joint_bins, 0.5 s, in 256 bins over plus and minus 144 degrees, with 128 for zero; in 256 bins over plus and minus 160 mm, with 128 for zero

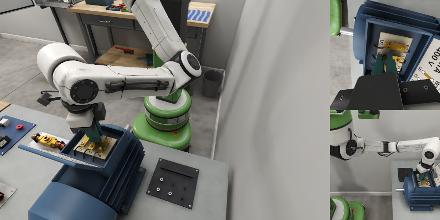R joints -69 52 72 108 -56 -115 -143, 734 104 259, 0 0 -100, 89 46 0, 10. Torso joints 561. Base. Camera 928 402 664, -64 -27 -71, -39 92 0

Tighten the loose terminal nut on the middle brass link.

127 137 137 127 120 137 141 0 129 128 128 128
